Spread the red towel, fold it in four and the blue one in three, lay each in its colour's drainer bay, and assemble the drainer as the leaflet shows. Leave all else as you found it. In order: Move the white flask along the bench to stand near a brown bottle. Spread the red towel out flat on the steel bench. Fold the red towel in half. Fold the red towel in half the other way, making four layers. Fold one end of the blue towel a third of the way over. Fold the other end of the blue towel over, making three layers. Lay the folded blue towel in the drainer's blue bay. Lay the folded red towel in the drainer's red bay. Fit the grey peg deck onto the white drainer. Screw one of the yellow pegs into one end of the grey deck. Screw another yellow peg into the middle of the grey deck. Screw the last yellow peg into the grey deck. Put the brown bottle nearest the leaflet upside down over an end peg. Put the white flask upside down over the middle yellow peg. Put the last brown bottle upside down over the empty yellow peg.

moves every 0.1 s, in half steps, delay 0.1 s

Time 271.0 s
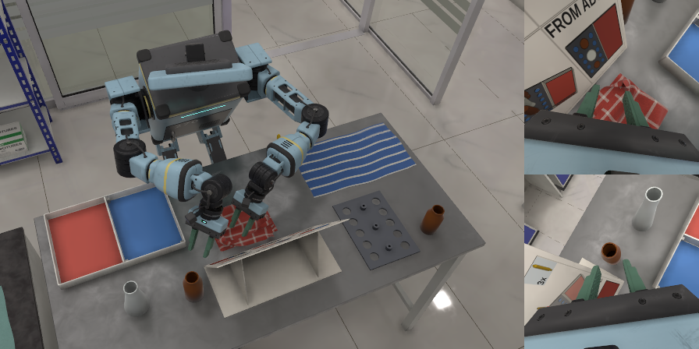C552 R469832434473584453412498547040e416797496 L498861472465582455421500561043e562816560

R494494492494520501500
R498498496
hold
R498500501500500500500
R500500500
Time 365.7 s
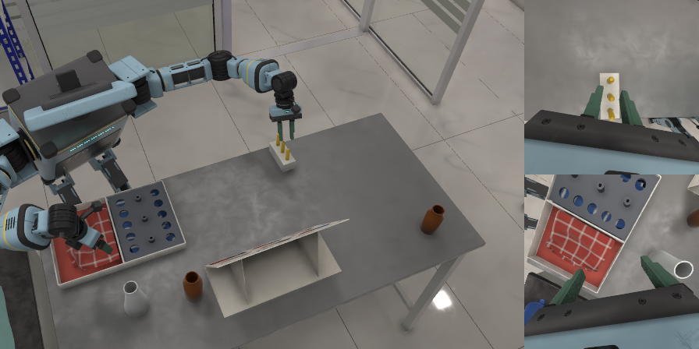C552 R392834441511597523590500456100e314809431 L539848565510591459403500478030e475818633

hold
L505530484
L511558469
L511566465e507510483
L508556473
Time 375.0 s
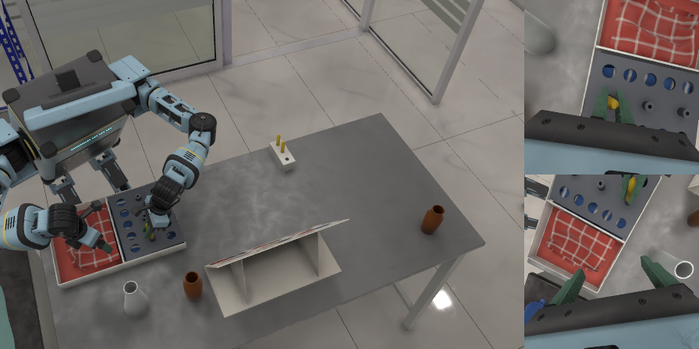C552 R392834441511597523590500456100e314809431 L423859466460590483461500592013e464821549

L501484502
L500482500
hold
hold
hold
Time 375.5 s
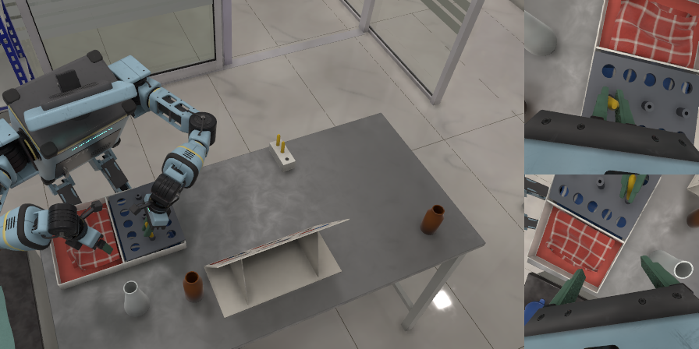C552 R392834441511597523590500456100e314809431 L423857466462591483461501592013e464820548

L495500498504500503500
L489504497506500503500
L492508498503500505500
L500512500499500507500
L504512503500500509500
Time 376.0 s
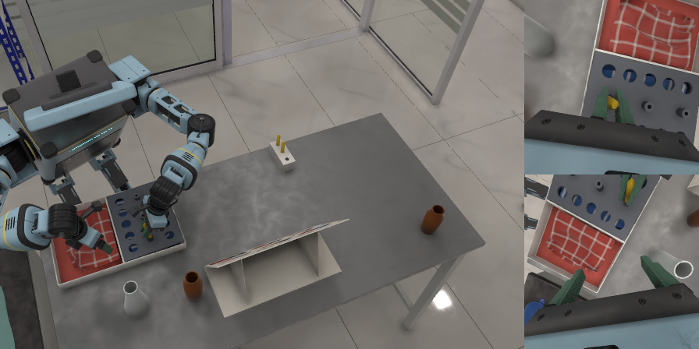C552 R392834441511597523590500456100e314809431 L421858465460590484461499592013e463820547

L501512502499500507500
hold
L501502502503500501500
hold
hold
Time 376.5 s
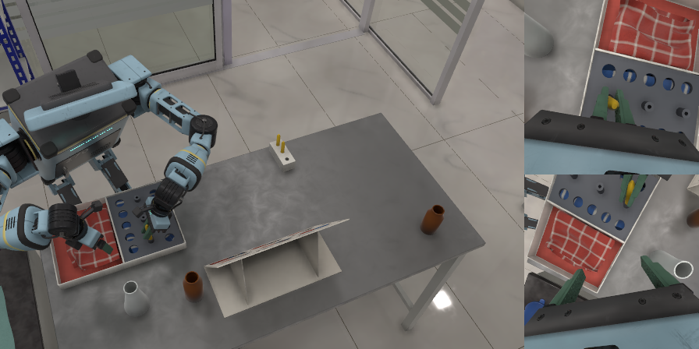C552 R392834441511597523590500456100e314809431 L422860466456588483461499592013e464823549

L498504501502500499527
L498502501
hold
L503492501
L512462505
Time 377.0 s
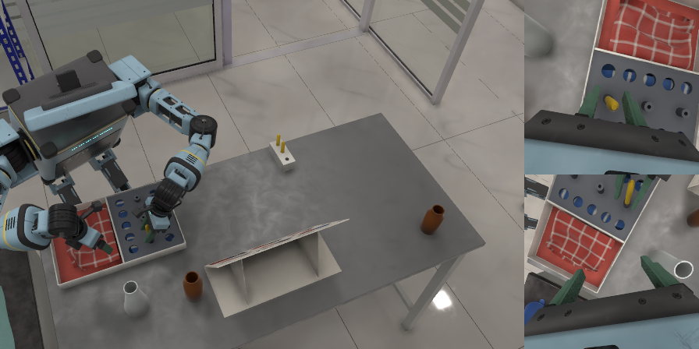C552 R392834441511597523590500456100e314809431 L422861466456588483461498592040e464823549

L522430511500500500490e507460512
L533416523500496500500e515452524
L541422535500492500500e522458538
L554446555500488500500e536480560
L567468571500482500500e546490582
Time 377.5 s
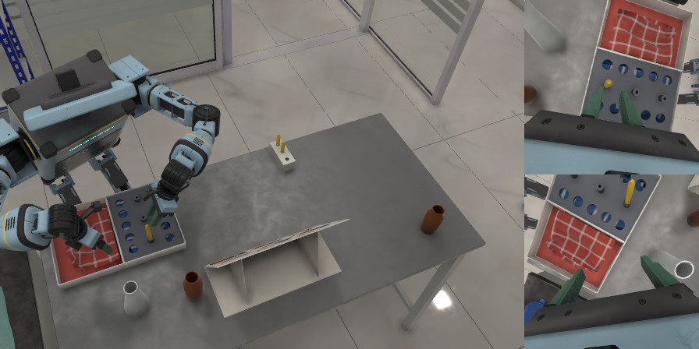C552 R392834441511597523590500456100e314809431 L430843472457588481457499590030e467815553

L574492581502480499500e546502591
L574494581502480499500e540502597
L573502581502480499500e534508598
L574498581502478499500e526502595
L574500581502478499500
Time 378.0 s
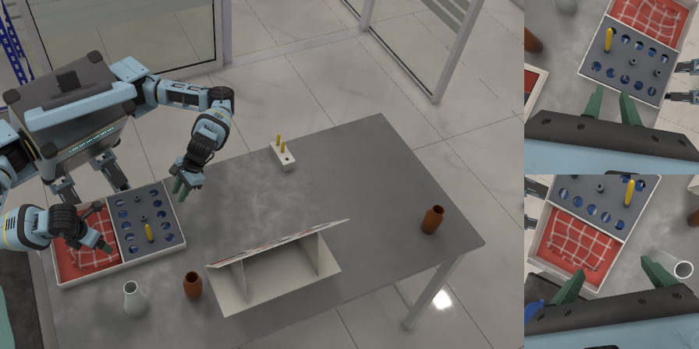C552 R392834441511597524590500456100e314809431 L449840493462589474441499581030e479814577

L576500580502480499500
L574502581502480499500
L574500581502480499500
L574500581502480499500e497502588
L574500581500480500500e492498583
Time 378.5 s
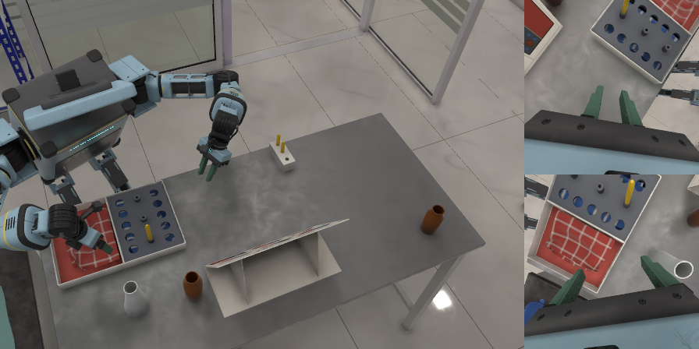C552 R392834441511597523590500456100e314809431 L472840517469589467425498566030e482816607

L575500582502478499500
L575500582502478499500
L576502580502478499500
L576502580502480499500
L575500582502480499500
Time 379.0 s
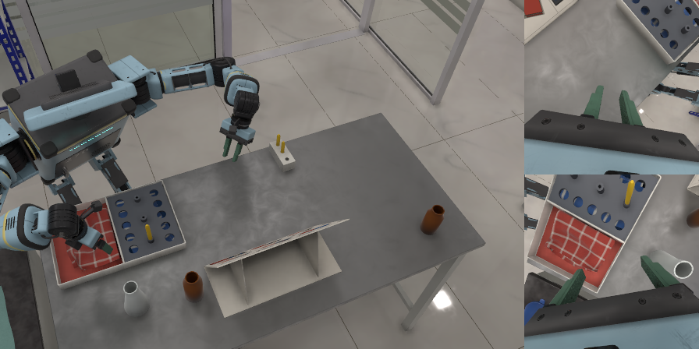C552 R392834441511597523590500456100e314809431 L492841538477590463413498550030e478818626

L575500582501478497500
L574500581501478497500e481498546
L574500581502478499500e483496541
L575500582502480499500e486498530
L575504582502480499500e490502524
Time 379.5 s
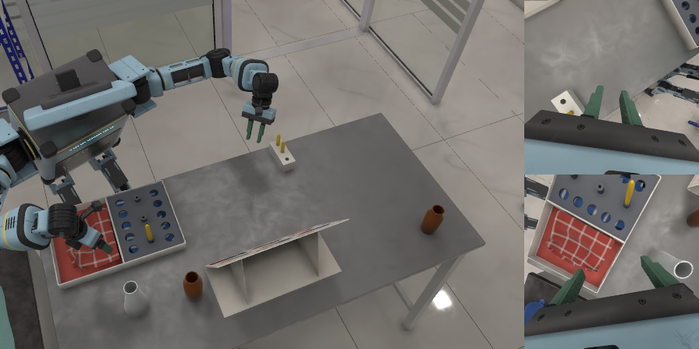C552 R392834441511597523590500456100e314809431 L511841558485590460406499533030e474818636

L575506582501478497500e490500519
L574512581501478497500e492500515
L569530574500480500500e493504513
L561546563502484499500
L537534539502490499500
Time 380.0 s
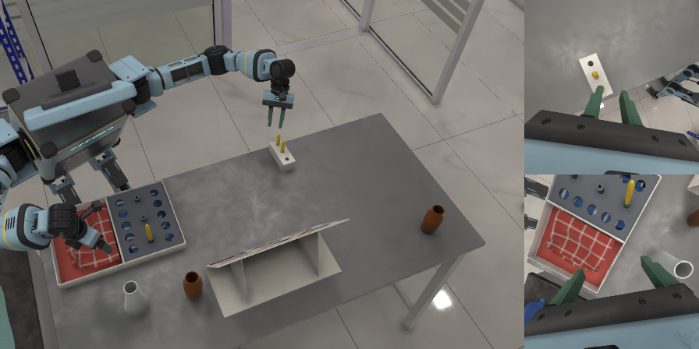C552 R392834441511597523590500456100e314809431 L530845579493590458401499515030e472818640

L512512514
hold
hold
hold
hold
L499530485
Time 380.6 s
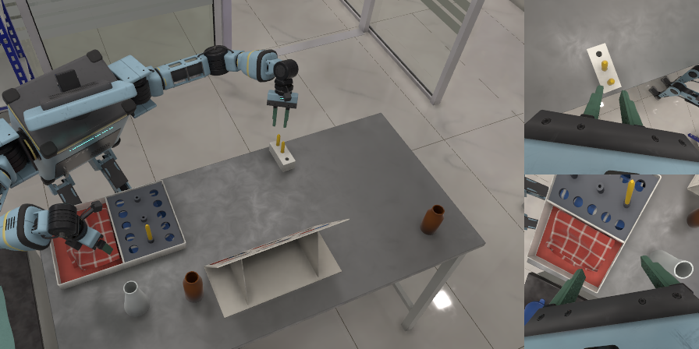C552 R392834441511597523590500456100e314809431 L533848582494591458401500512030e471819641

L496560471
L495566469500500500500
L498556474
L498550479
L499542480
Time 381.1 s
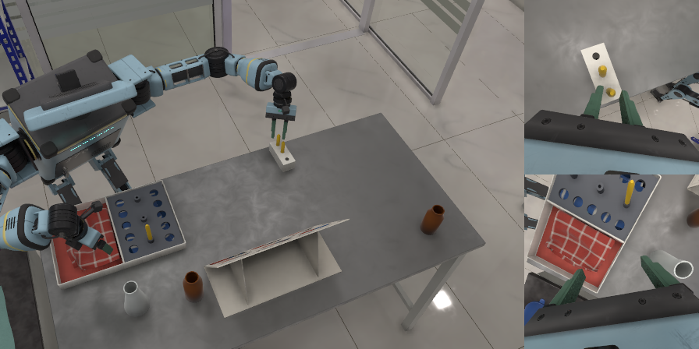C552 R392834441511597523590500456100e314809431 L532860577495591458401500512030e472822641

L498524488
hold
L500500500
L500500500500500500470
L500500500
hold
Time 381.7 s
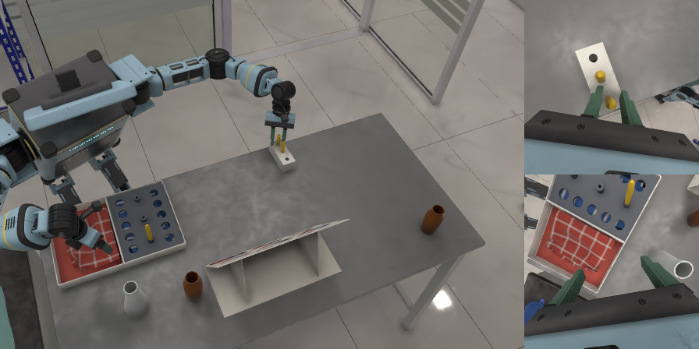C552 R392834441511597523590500456100e314809431 L532866574495591458401500512030e472823640

hold
hold
hold
hold
L500498500
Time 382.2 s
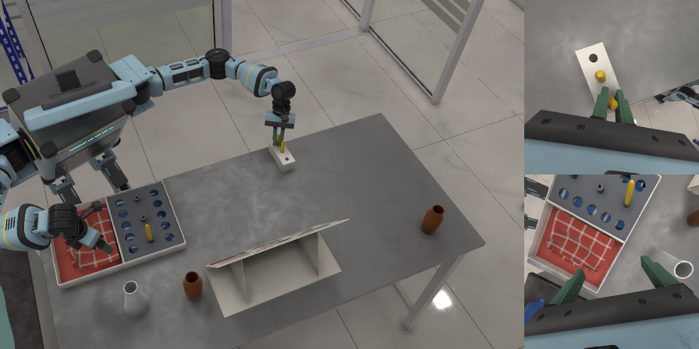C552 R392834441511597523590500456100e314809431 L532866574495591458401500512013e472823640

hold
hold
hold
L500464500
L496428497
L479422486500504500500
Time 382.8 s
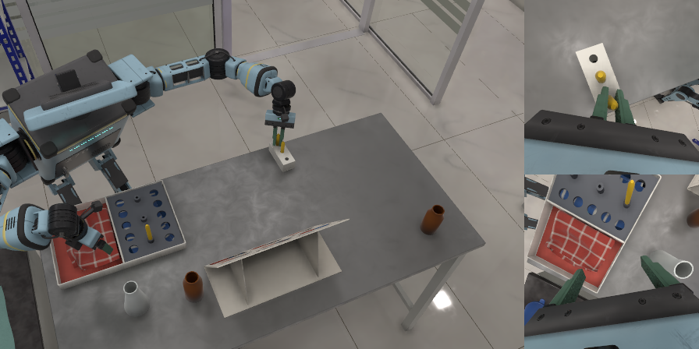C552 R392834441511597523590500456100e314809431 L532863574494591458401500512013e472822640

L459438470500508500500
L436458452500514500500e499488503
L421474440500516500500e498492505
L414482437500518500500e502494499
L413484438501518502500
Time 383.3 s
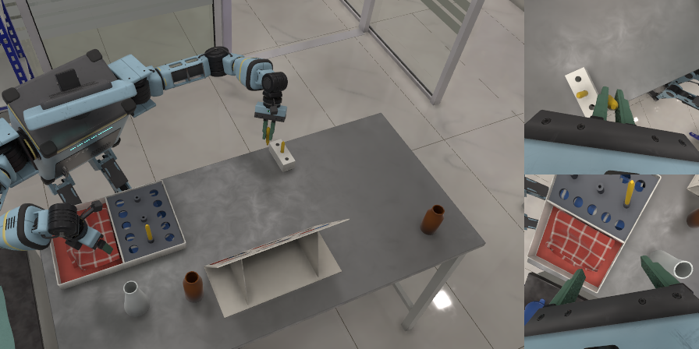C552 R392834441511597523590500456100e314809431 L519848564492591459402501521013e472819640

L413480435499518503500
L413482435498518501500
L413482435500518500500
L412482436500518500500
L414482437500518500500e518490461
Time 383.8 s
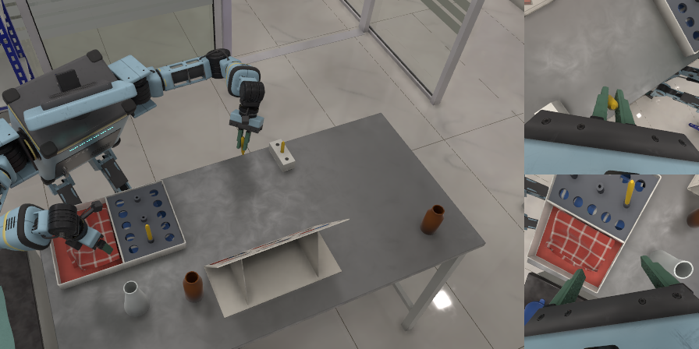C552 R392834441511597523590500456100e314809431 L496844547485591461407500537013e474819635

L414482437498518501500e518486457
L414482437499518503500e518486449
L413484438501518502500
L414486437500520500500
L413490435500522500500
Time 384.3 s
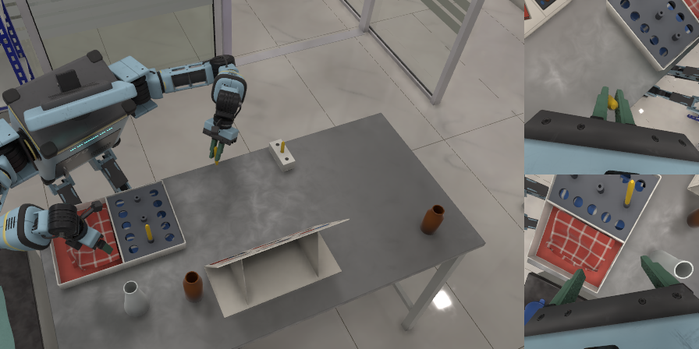C552 R392834441511597523590500456100e314809431 L472839531478591464414500551013e479816622

L413494435500522500500e513488423
L413498435500524500500e509488423
L413504435498526501500e504488414
L413508435498526501500
L415510434500528500500
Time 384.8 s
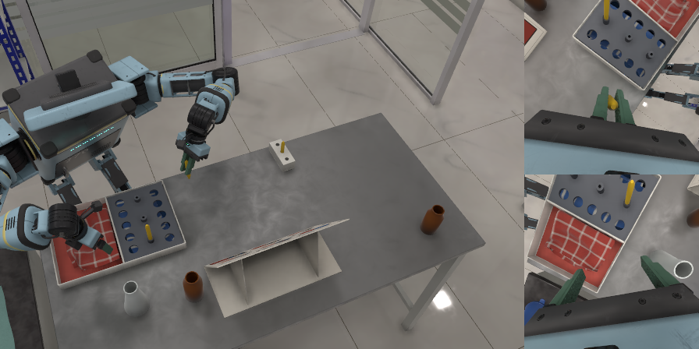C552 R392834441511597523590500456100e314809431 L449838513471591470428500569013e482813601

L415512434500528500500
L415514434500528500500e482502401
L416516436498528501500e475496407
L417520438498528501500
L423524441500526500500
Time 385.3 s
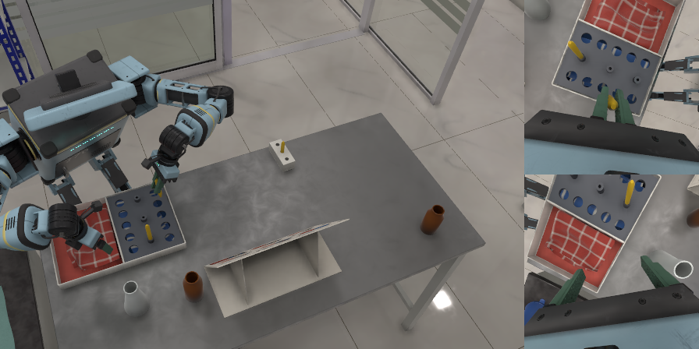C552 R392834441511597523590500456100e314809431 L424842494464591479450500587013e476813569

L446540458500518500500
L472550477498510501500
L492536493
hold
hold
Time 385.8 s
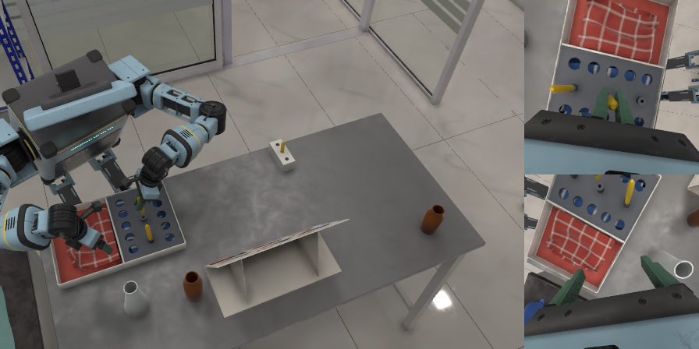C552 R392834441511597523590500456100e314809431 L414851486461591484461500592013e472818561

hold
L497512499
L495524498
L496532497
L499530498e501508502
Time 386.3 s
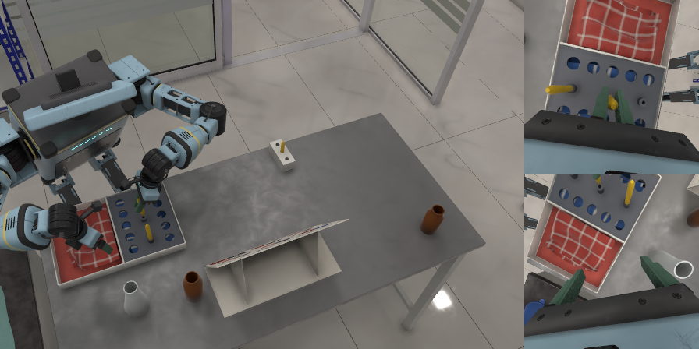C552 R392834441511597523590500456100e314809431 L413854486461591483461500592013e472819561

L500520500
hold
hold
hold
L500510500
L500520500
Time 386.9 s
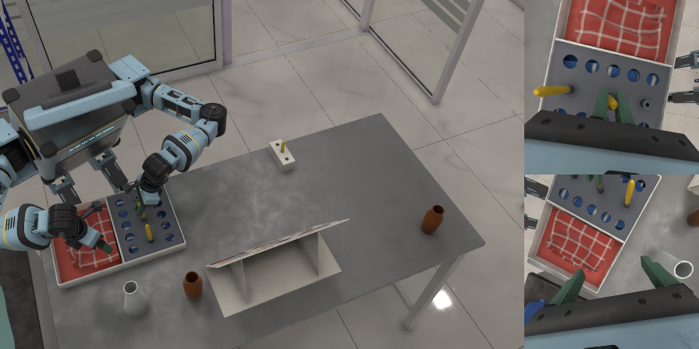C552 R392834441511597523590500456100e314809431 L413858486461591483461500592013e472821561

L500524500
L500526500
L500528500
L500524500
L500512500
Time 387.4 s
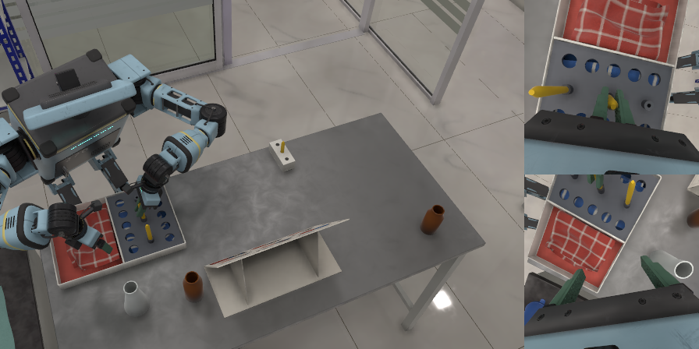C552 R392834441511597523590500456100e314809431 L413859486461590483461500592013e472822561

L500498500
L500496500
hold
hold
hold
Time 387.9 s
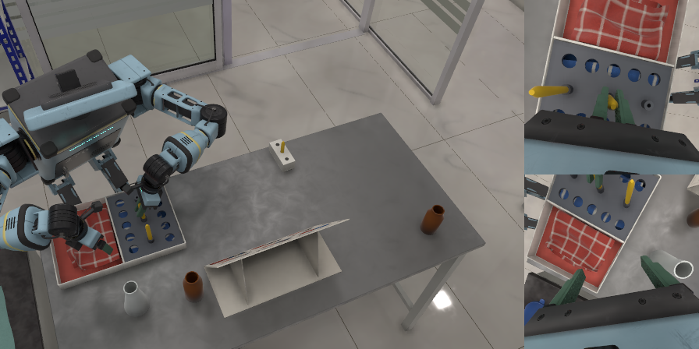C552 R392834441511597524590500456100e314809431 L413859486461590483461500592013e472822561

L500496500
L500498500
L500502500
L500504500500500500527
hold
L505484502
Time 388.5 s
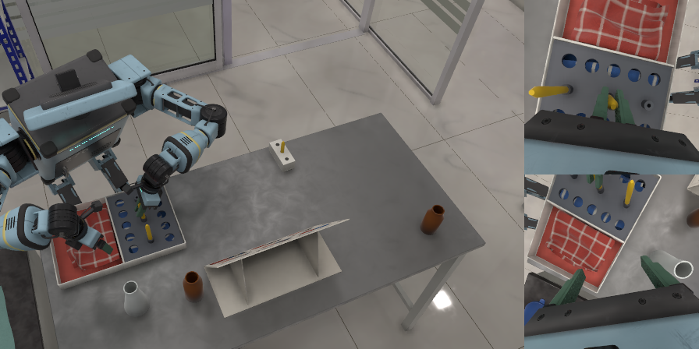C552 R392834441511597523590500456100e314809431 L413859486461590483461500592017e472822561

L513450507
L525424514500498500490e508454519
L537416523500494500500e511450530
L553428535500488500500
L572456550500480500500
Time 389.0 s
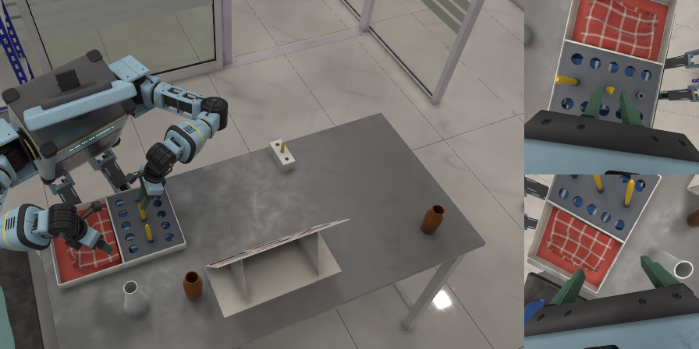C552 R392834441511597524590500456100e314809431 L418846489461591482459500591030e474814565

L586480561500474500500
L591494565502474499500
L589498566502474499500e519502596
L588500564500474500500e513504597
L590500563500474500500e508508596
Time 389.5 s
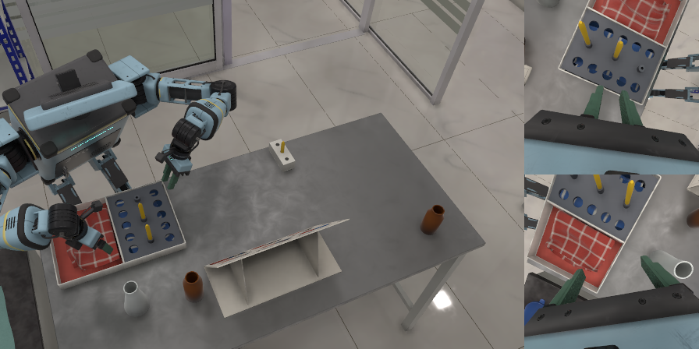C552 R392834441511597523590500456100e314809431 L440839504467591475440500580030e481813588

L591502565500474500500e501510592
L591500565501472502500e496504586
L591500565500472500500
L593500564502474499500
L591500565502474499500
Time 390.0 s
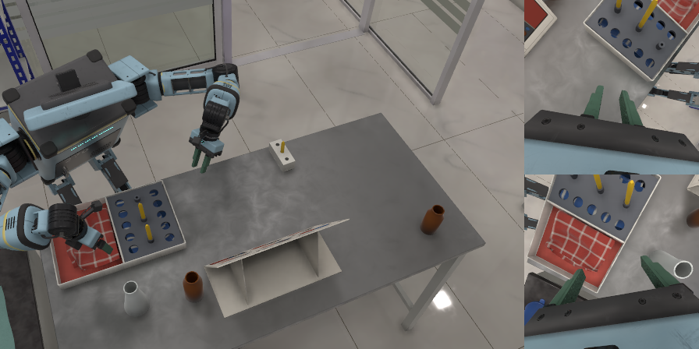C552 R392834441511597523590500456100e314809431 L467840523475590466420500560030e480816616

L591500565500474500500
L591500565500474500500
L593500564500472500500
L591500565502472499500
L591500565502474499500e487498539
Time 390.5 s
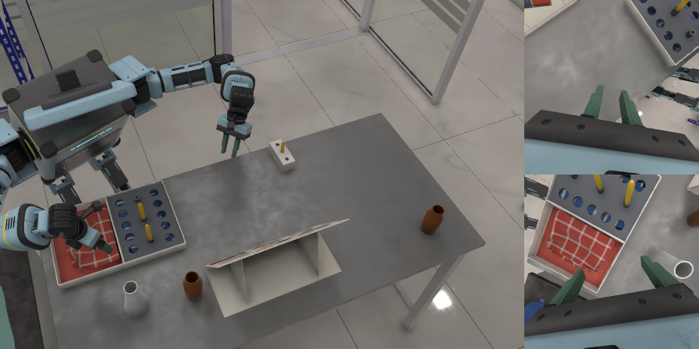C552 R392834441511597523590500456100e314809431 L492839541483590461408500539030e476818630

L591500565500474500500e487498532
L592500567500472500500e490500524
L592502567500472500500e491502518
L591504565499474498500e495500512
L591510565502474499500e498500505
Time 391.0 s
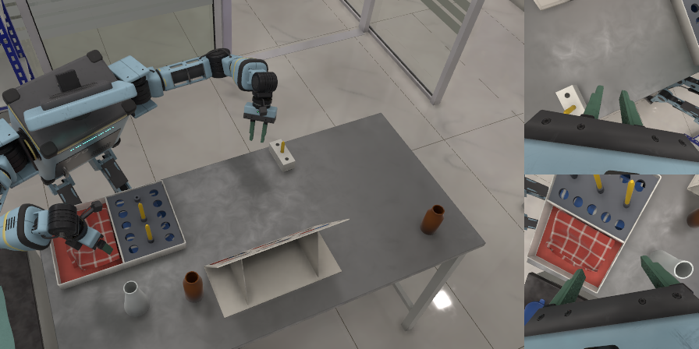C552 R392834441511597523590500456100e314809431 L514839557492590458402499517030e474818636

L587524562502474499500e501502502
L579544555500476500500e498506505
L559548543500482500500
L529528521
L506508503501498497500
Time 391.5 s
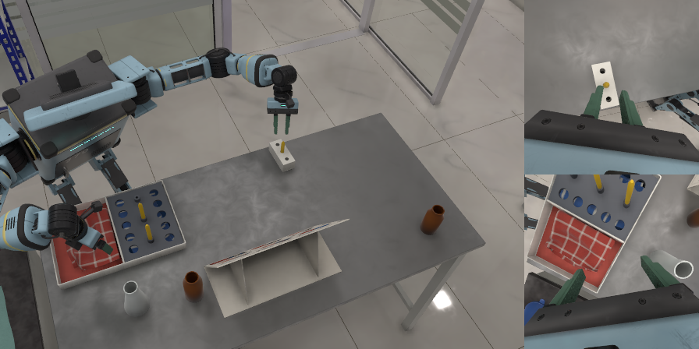C552 R392834441511597523590500456100e314809431 L536848573501591458400499495030e474819637

hold
hold
L502530487
L503560476
L501568472
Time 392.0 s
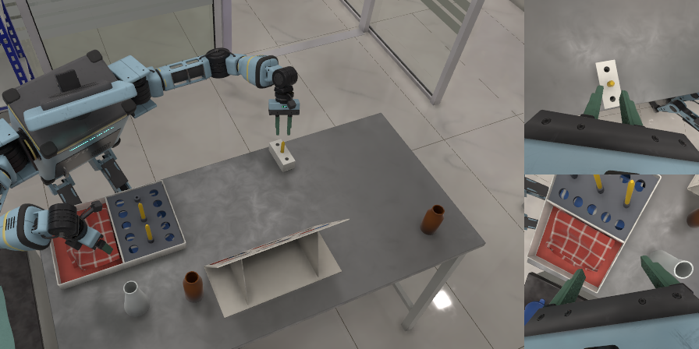C552 R392834441511597523590500456100e314809431 L537850572502591458400500495030e474819637

L500556475
L499548478
L501542481
L501524488
L500508496
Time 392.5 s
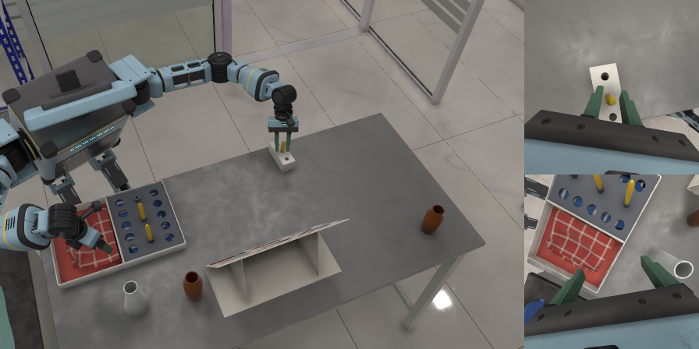C552 R392834441511597523590500456100e314809431 L537866565502591458400500495030e475823635

hold
L500500500500500500470
hold
L500498500
hold
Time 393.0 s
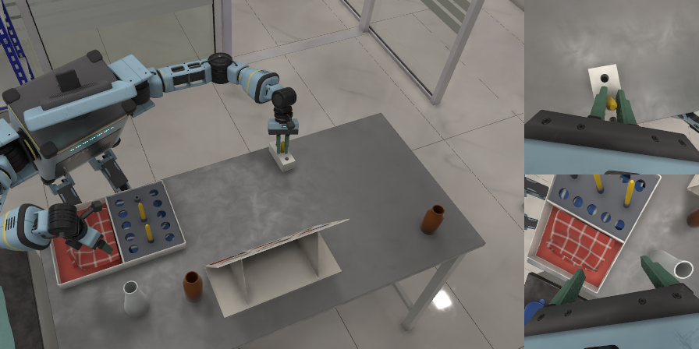C552 R392834441511597523590500456100e314809431 L537866565502591458400500495014e475823635

hold
hold
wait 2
L500460500
L495424498
L472420490500506500500
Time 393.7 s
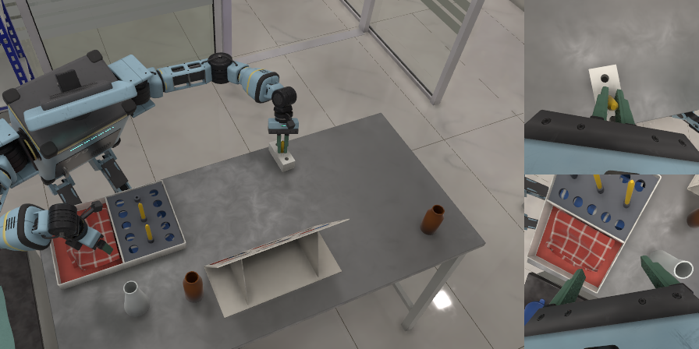C552 R392834441511597523590500456100e314809431 L537863565502591458400500495013e475823634

L447436476500514500500
L422454464500522500500e495486512
L404470456501526502500e494488514
L396478453501528502500
L396478453501528502500
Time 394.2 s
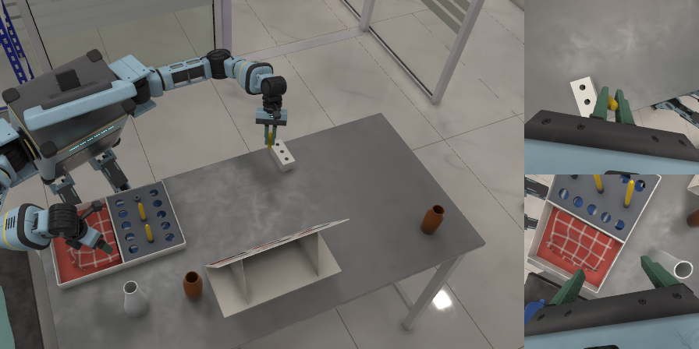C552 R392834441511597523590500456100e314809431 L521847558497591458400501509013e474819636

L396476453500528500500
L396478453498528501500
L396478453499528503500
L396478453501528502500
L396480453500528500500e514488470
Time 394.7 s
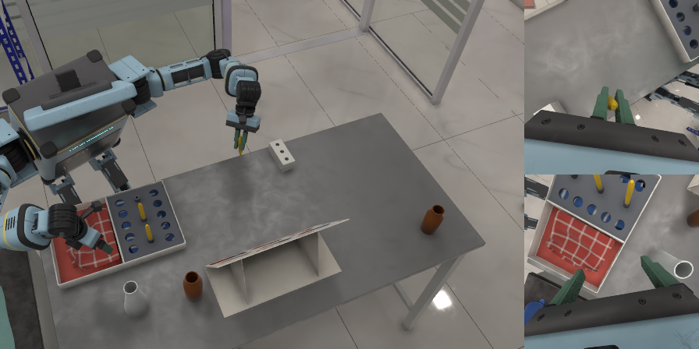C552 R392834441511597523590500456100e314809431 L493841546486591460406500534013e475818635

L396484453500528500500e515488465
L396490453500528500500e518490457
L394496454501528502500e518492449
L396498453499528503500e517492443
L394504454499528503500e516492437
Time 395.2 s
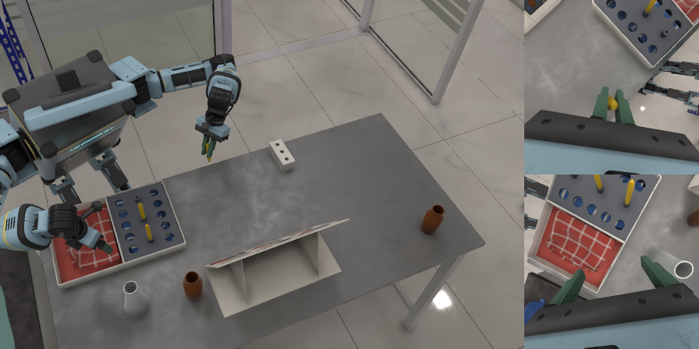C552 R392834441511597523590500456100e314809431 L465838533477591466418500557013e479815624

L394510454500528500500e514492429
L396510453500528500500e512490421
L397512455500528500500
L397512455498528501500
L397512455498528501500
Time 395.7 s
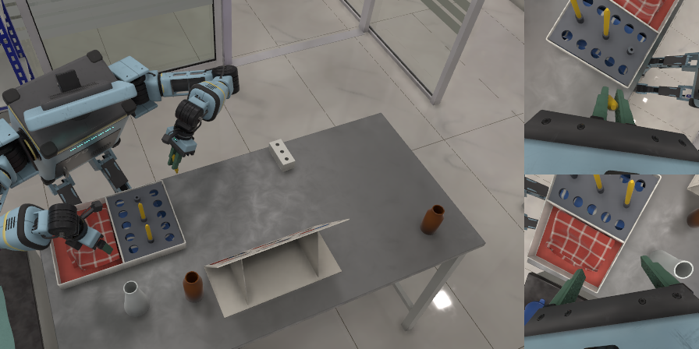C552 R392834441511597523590500456100e314809431 L437840521468591473435500576013e482813604

L397512455500528500500e491494398
L397514455500528500500e484492397
L404520456500526500500e477494401
L432538470500518500500
L462550484499510503500
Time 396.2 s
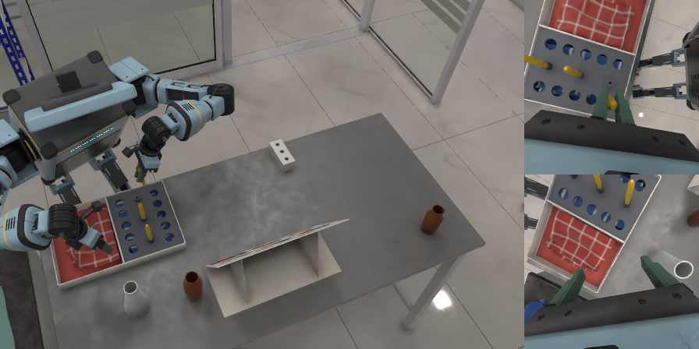C552 R392834441511597523590500456100e314809431 L409844509463591482457500590013e478812576

L486538496
hold
hold
L500500500
hold
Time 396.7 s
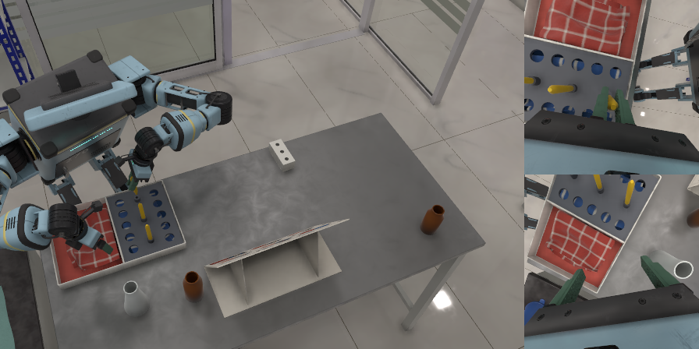C552 R392834441511597523590500456100e314809431 L404851507461591483461500592013e477816572

hold
L499512498
L498526496
L499532498
L500530500
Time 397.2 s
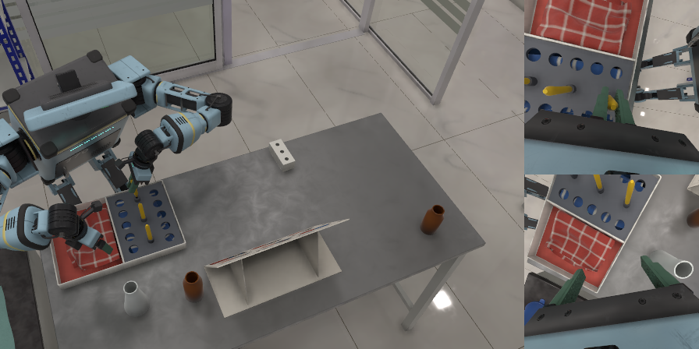C552 R392834441511597523590500456100e314809431 L404855507461591484461500592013e477817571

L500518500
L500506500
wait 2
L500510500
L500520500
L500524500
